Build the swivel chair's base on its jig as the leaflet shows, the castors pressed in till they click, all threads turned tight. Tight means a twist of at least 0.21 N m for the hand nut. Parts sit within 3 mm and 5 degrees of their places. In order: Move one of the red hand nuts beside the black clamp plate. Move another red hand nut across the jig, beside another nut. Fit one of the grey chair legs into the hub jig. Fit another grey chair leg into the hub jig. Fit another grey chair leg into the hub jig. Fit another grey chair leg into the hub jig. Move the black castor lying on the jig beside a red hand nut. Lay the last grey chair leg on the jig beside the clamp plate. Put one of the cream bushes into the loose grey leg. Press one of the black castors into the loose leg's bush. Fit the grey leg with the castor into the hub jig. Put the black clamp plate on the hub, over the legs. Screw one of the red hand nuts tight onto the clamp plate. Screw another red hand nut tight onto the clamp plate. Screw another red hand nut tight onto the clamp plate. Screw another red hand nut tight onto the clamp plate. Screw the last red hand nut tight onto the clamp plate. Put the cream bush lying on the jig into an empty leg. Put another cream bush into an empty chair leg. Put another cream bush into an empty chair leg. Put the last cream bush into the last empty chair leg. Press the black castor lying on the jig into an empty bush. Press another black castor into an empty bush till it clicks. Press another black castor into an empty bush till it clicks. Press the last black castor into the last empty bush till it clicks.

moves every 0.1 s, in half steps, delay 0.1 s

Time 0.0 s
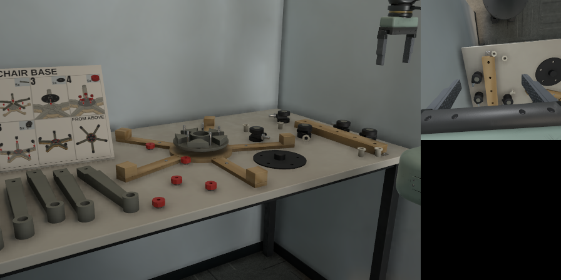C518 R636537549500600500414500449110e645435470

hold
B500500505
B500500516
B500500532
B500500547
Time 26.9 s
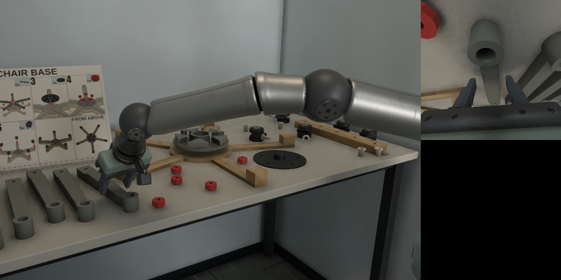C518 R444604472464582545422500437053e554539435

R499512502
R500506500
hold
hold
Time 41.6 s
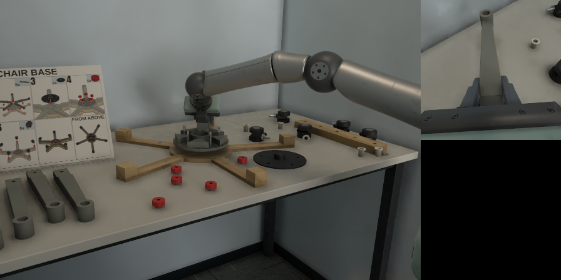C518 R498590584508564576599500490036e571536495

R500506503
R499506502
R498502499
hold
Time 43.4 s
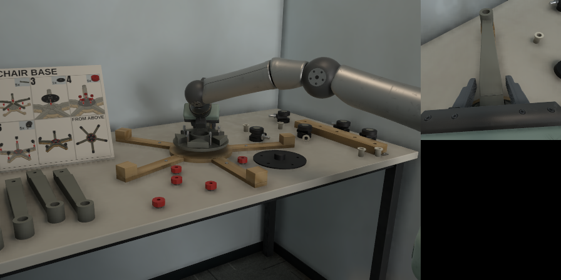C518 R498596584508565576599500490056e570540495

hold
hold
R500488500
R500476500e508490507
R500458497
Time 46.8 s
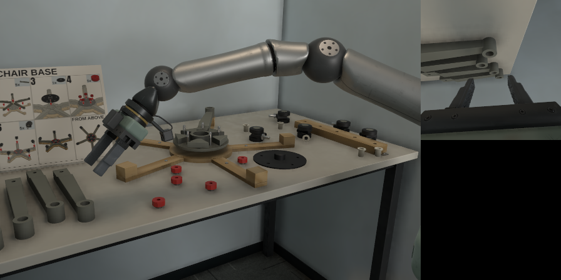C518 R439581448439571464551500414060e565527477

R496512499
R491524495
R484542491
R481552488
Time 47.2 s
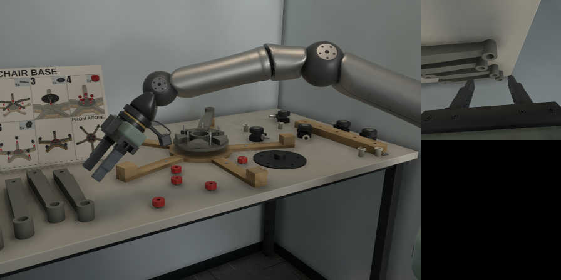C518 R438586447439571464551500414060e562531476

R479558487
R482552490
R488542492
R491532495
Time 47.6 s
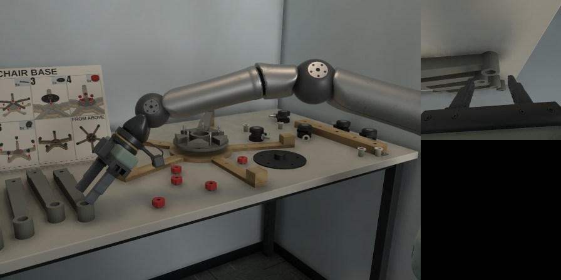C518 R434597445439571464551500414060e558540473

R494522498
R497514497
hold
hold
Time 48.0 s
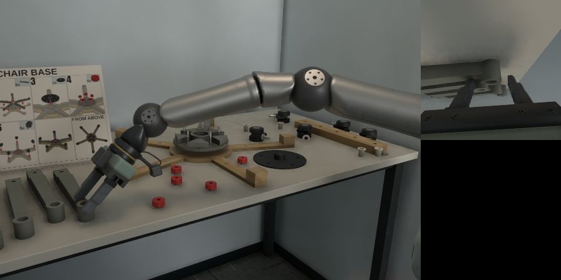C518 R433601444439571464551500414060e557543472

R500502500
R500502500500498500460
R500502500500498500460
R500502497500500500460
R498502499500500500490
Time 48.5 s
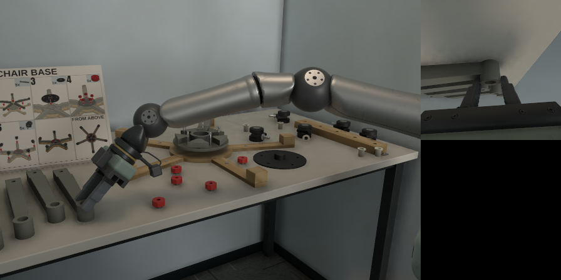C518 R433601444439571464551500414036e557543472

R500502500500500500490
R500502500500500500490
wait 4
R500490500
R501478498
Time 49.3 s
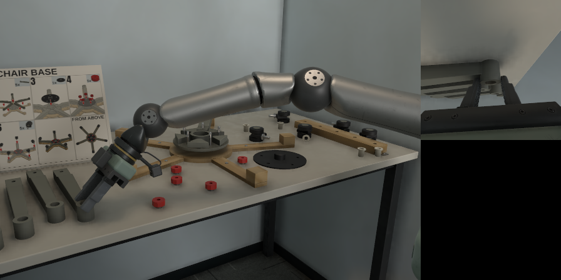C518 R433601444439571464551500414036e557543472

R506456502500504500500
R514440505503506500500
R526428510503510500500
R538430512503514497500e538416515
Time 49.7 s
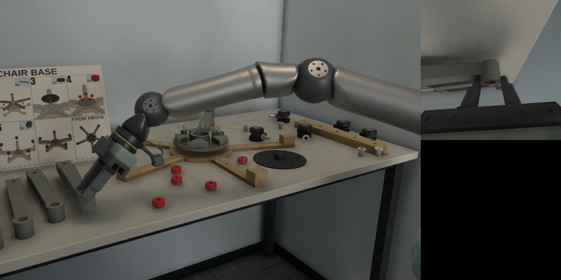C518 R435591445439571466548500412036e561531473

R551438515503518497500
R559450515503522497500
R568468520504526498500
R575486521504528498500
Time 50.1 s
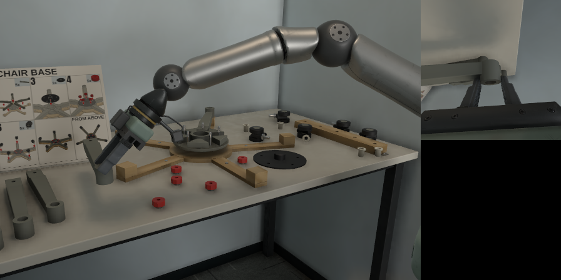C518 R447578448436573477533499406036e573509473

R581496523504530498500
R584500523503532500500
R581504523502532501500
R576512522503530503500
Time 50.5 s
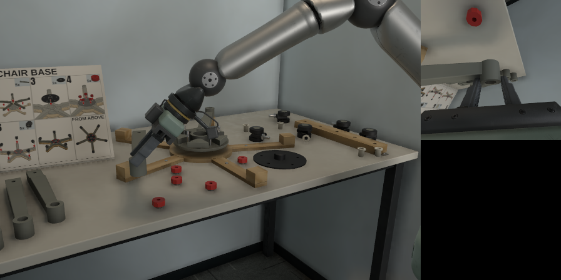C518 R465578453432573494509500400036e586491461

R568530520503526503500
R558544516503522503500
R546556514502518504500
R539556510502514504500
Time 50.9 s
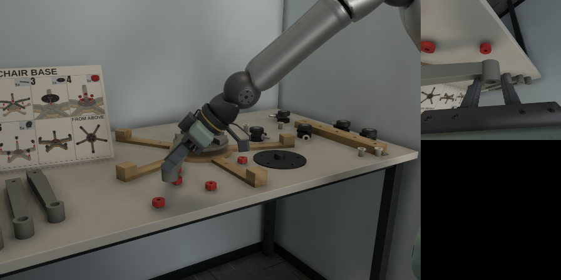C518 R480585457431572507490500400036e590486445

R526552510503510503500
R513544503504506501500
R504538501
R502530501
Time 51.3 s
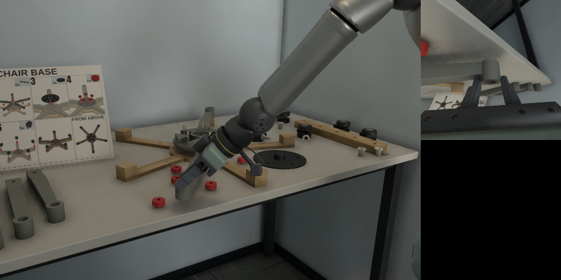C518 R485597459430570512483500401036e586490438

R502522501
R500514500
R500506500
hold
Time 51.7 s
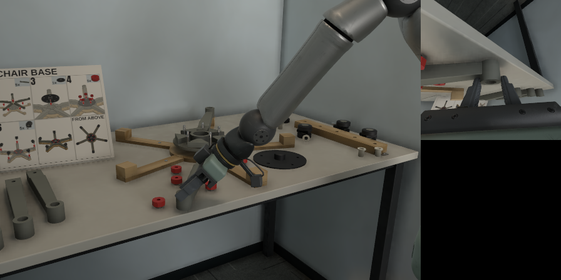C518 R485601459430570512483501401036e584492437

hold
R500502500498500499520
hold
hold
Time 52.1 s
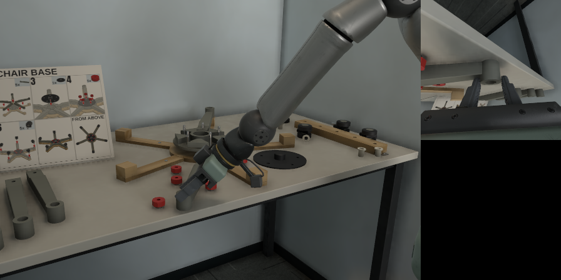C518 R485601459430570512484500401056e584491437

R500502500
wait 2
R500492500
R500480503501498498500
R502468513509492492500
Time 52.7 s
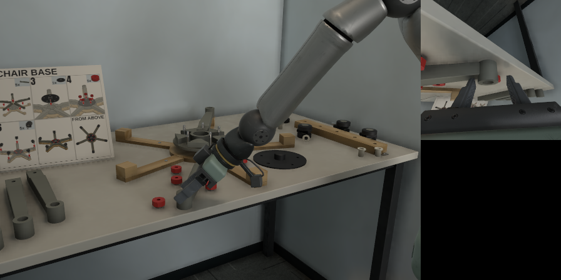C518 R485600459430571512484501401056e585490438

R504464525520484483504
R508470542532470470500
R511480563543458460500
R515484574547450453500
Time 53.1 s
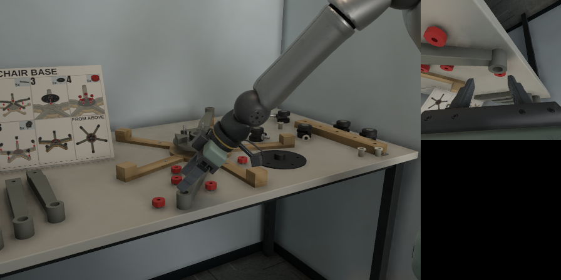C518 R486593466441579515503521402060e589487449

R514486571543446448500
R515486574539444447500
R516488576535440445500
R516488576529438443500
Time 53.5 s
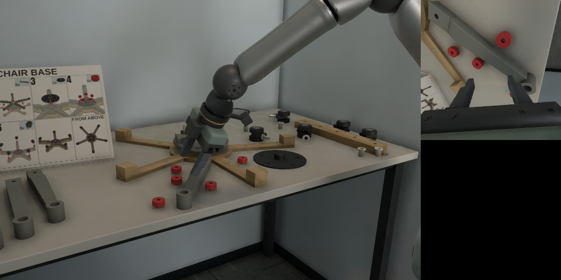C518 R489590481463590523547539421060e588490461

R516486573525438442500
R516486570521440443500
R515486564514444448500
R512490550509458460500
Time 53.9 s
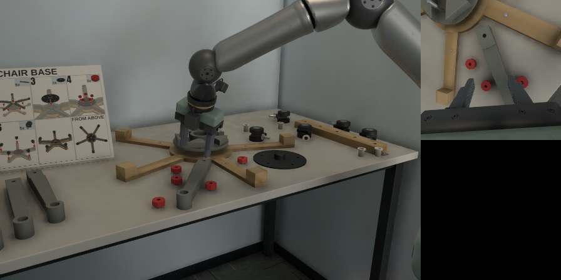C518 R493586499495595531593516466060e580501473

R509494532505474473500
R504496514503486487500
R500500503501496496500
hold
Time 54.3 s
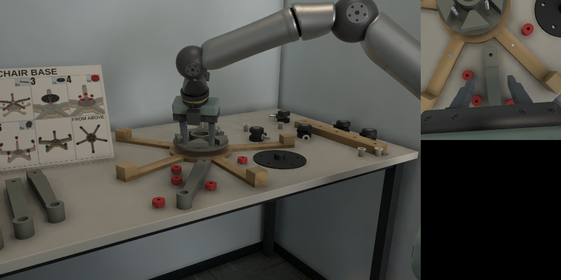C518 R494585505506594534599500484060e577505474

hold
R500512500492500503500
R501530498482500505500
R501550498471502506500
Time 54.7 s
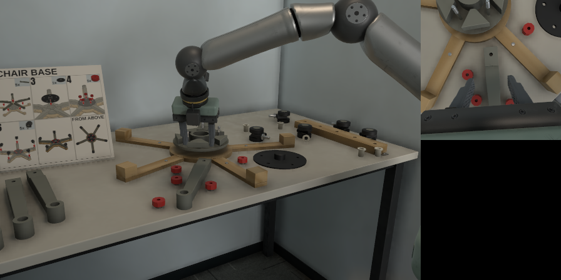C518 R494587505505595530599500483060e578506477

R501564493461502505500
R501568496463500505500
R501560496473500506500
R501546496485502502500
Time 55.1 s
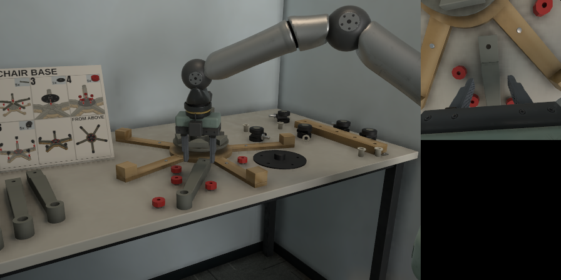C518 R495599504501600507598500483060e578511485

R500536500
R498526499499500502500
R500514500499500502460
R502506501500500500460
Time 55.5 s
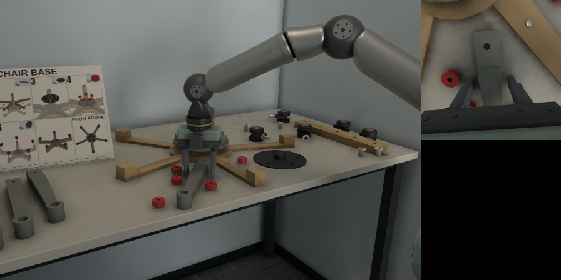C518 R495607503500600500598500482060e578515489

R500502500500500500461
R500502500
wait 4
R500492500
R500480500500498500500
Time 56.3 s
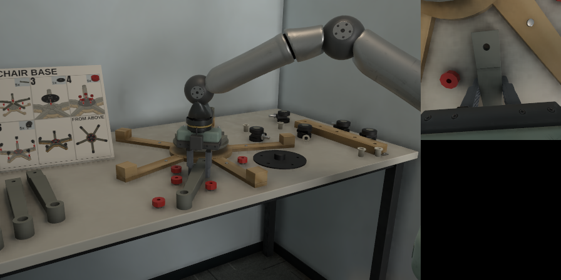C518 R495608503500600500598500482035e578515489

R503454503500496500500
R505434510500494500500
R510414516500488500500
R516406525500480500500
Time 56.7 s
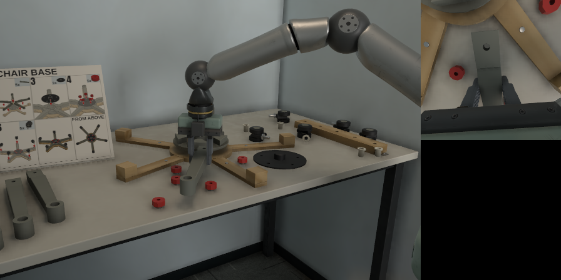C518 R496594505500600500599500488035e581510488

R527418542500466500500
R536442559497454500500
R544470574497442500500
R549490578500438500500
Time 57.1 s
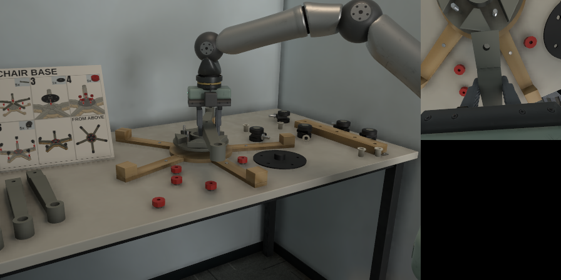C518 R504581518500600500597500523035e589506494

R541510565500448500500
R528520546498464499500
R514522523498480499500
R505518507
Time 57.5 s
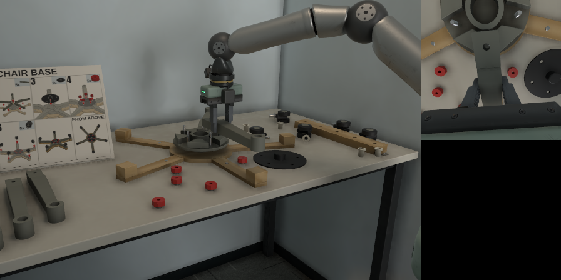C518 R510584528500600499586500550035e594508500

R502510501
hold
hold
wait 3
R500502497498500499500
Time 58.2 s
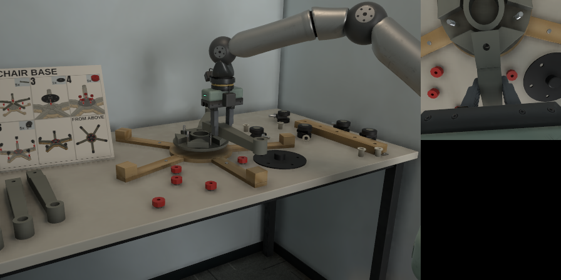C518 R510586529500600500586500550035e594508500

R501504498
R500508500
R500512500
R501516498
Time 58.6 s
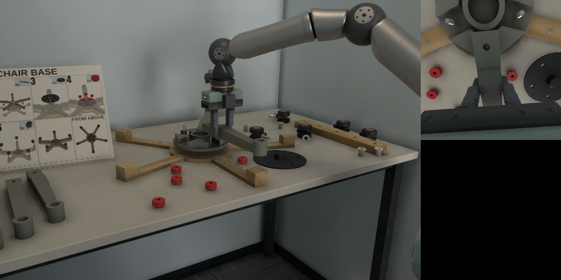C518 R510588528501600499586500550035e594509501

R501516498
R500514500
R500510500
R503506500
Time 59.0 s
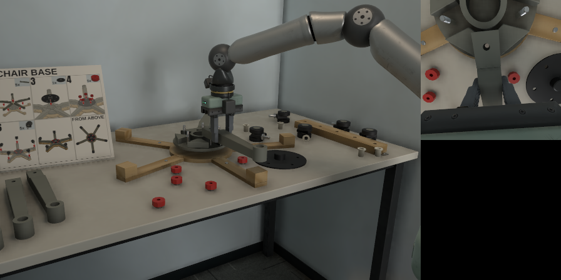C518 R510591528501600499586500550035e593510501

hold
R502500501
R500500503
R497502500
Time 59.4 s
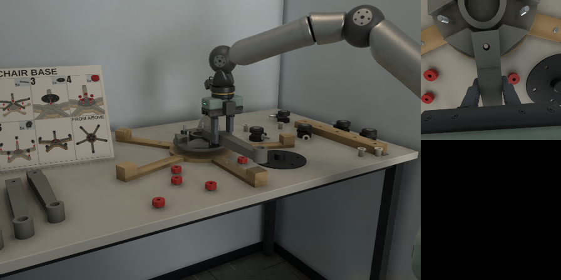C518 R511592529501600499586500550035e593510502

R496502499
R498502496
R501500496
R501502498
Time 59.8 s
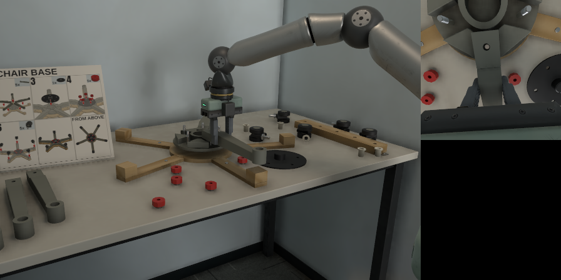C518 R510592528501600499587500550035e593510501

R502506501
hold
hold
hold
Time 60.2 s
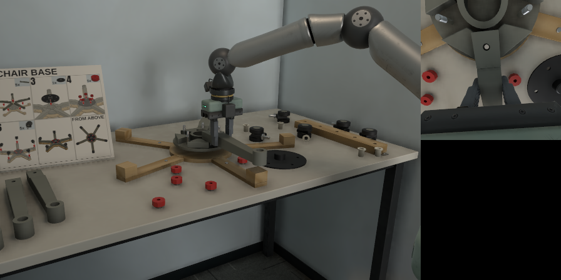C518 R510593528501600499586500550035e593510502

R500508500
R500518500497500500500
R501522498
R500516500
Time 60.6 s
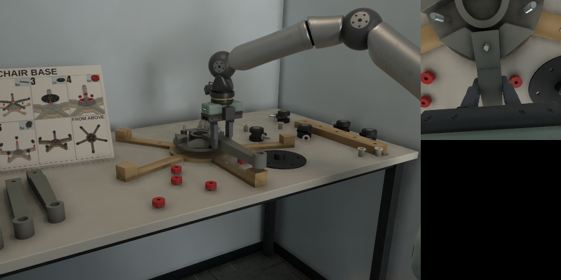C518 R511597528501600498586501550035e593512503

R500508500
hold
R501500498498500499500
hold
R500502500498500499520
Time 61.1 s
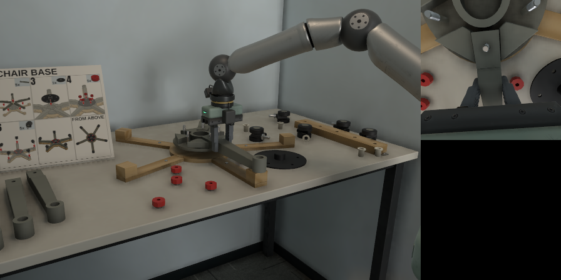C518 R511598528501600498586500550035e592512503

hold
hold
hold
hold
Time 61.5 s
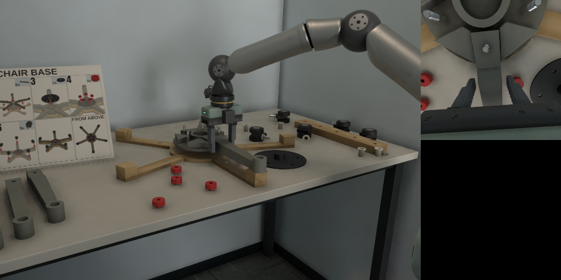C518 R510598528501600498586500550055e592513503

hold
R500490500
R500476500
R500460500502502501500
R497448497502506501500
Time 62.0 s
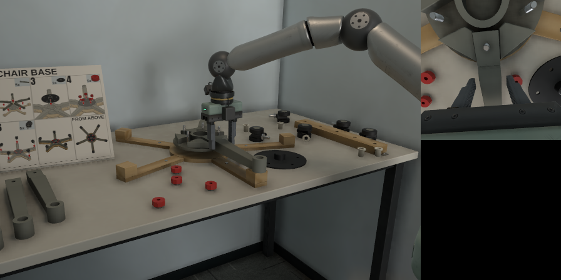C518 R510593528501600498587500550055e593511502

R489450488497518503500
R477464477495536506500
R465480467494558510500
R453492456488574514505
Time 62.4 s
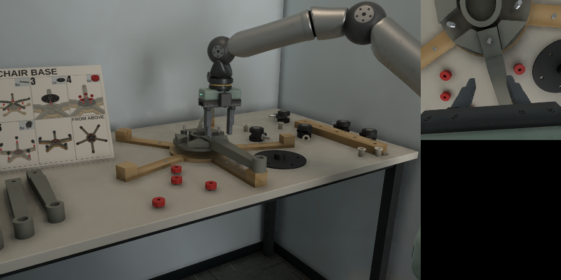C518 R506585524495600496597506524055e593507498

R447500451485580514500
R447502451482582514500
R449500449478584513500
R449500449474584512500
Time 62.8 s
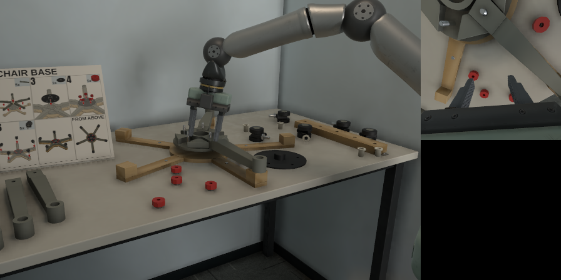C518 R494585513480597490591515461060e590505493

R447502448471582509500
R447502451469582508500
R447500451465580506500
R449500449462578507500
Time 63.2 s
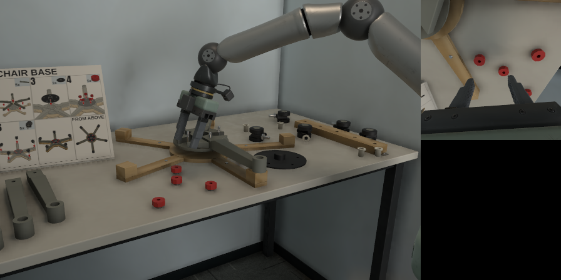C518 R482585501466593484548503412060e586505488

R449500452461578505500
R447500451458576503500
R449500449455574503500
R449500449452572503500
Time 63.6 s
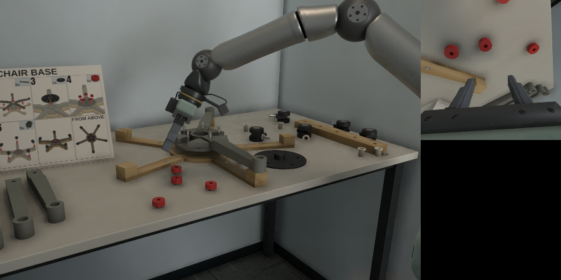C518 R471585490452586479492473404060e582505483

R449498449448570502500
R449500452445568499500
R449500452443566498500
R449498449443564498500
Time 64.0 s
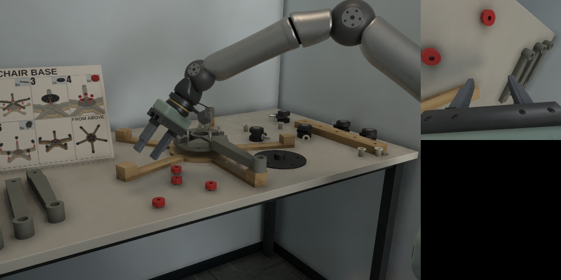C518 R459585479440576474448439440060e577508479

R449498449439562497500
R450500451436560497500
R450500451435558496500
R449498449433554494500
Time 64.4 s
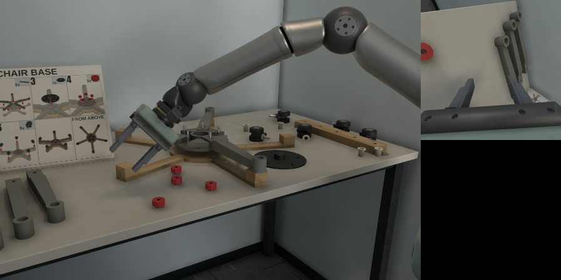C518 R448585468429565471432427503060e572512475

R449498449430552494500
R449498452429550493500
R450496451426546493500
R452498452426542493500
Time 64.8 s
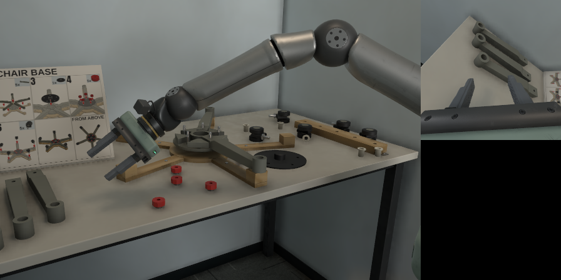C518 R438584458422553468439446558060e568518473

R453498456429538493500
R456498456433532491500
R467498468449524495500
R479498481467516498500
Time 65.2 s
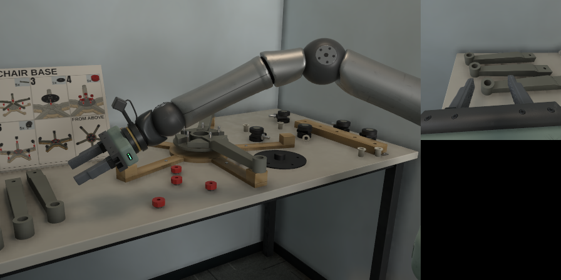C518 R427584448415540465459493591060e562529471

R490498494483506498500
R497500497
hold
hold
R485526492502502501500
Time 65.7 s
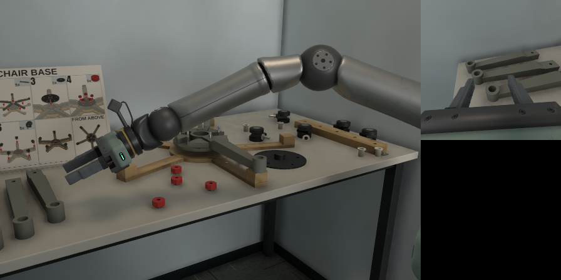C518 R426584447414538465462500592060e561531471

R469552486
R466562484
R474550490
R481540494
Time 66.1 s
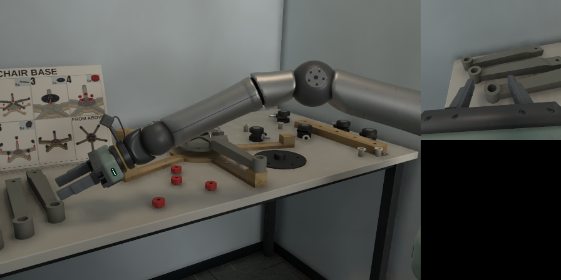C518 R420594444414538466463500593060e555544466

R487530494
R494516498
hold
hold
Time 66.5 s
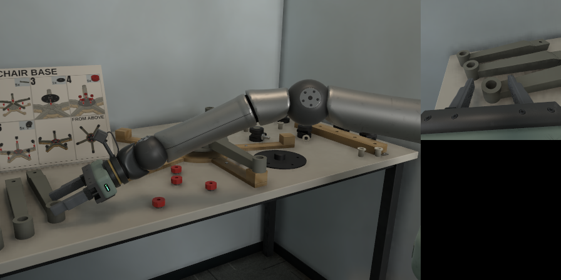C518 R418600443414538466463499593060e554549464

R500498500500500500460
R500500500500500500460
R498500499500500500460
R498500499500500500490
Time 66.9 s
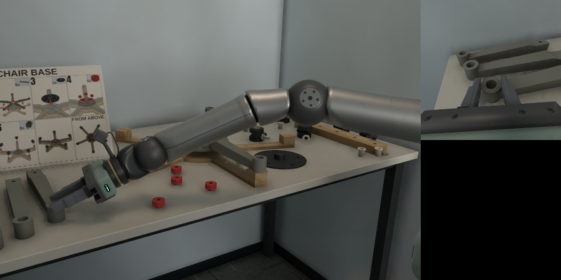C518 R418600443414538466463499593035e554549464

R500500500500500500490
R500500500500500500490
R500500500
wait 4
R500490500
R503478503
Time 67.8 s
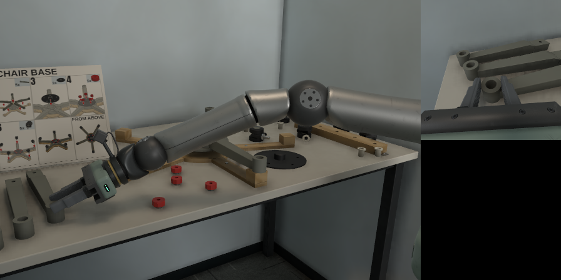C518 R418600443414538466463500593035e554548464

R513466506501494498500
R528466514505488497500
R550476522509480492500
R569488531509472489500
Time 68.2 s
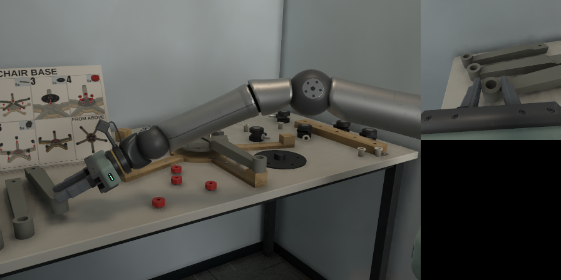C518 R422593445417541461457499590035e557538467

R579496535509466489500
R582500537508464491500
R585500537505462494500
R586500538504460495500
